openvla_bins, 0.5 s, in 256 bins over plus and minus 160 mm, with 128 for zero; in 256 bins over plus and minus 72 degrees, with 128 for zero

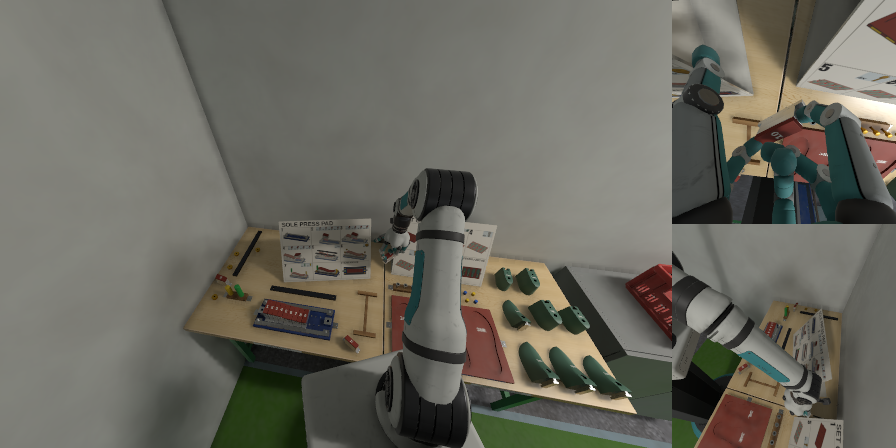R 249 137 988, -2 78 63, 60 51 -62, 80, tips 0 -107 138, 34 -10 148, -9 -13 117, 13 -18 90, -34 -12 147. Base. Camera 1754, 0 -72 -69

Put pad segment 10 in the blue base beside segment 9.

107 146 102 133 94 99 131 128 128 128 128 128 128 128 128 128 128 128 128 128 128 128 128 128 128
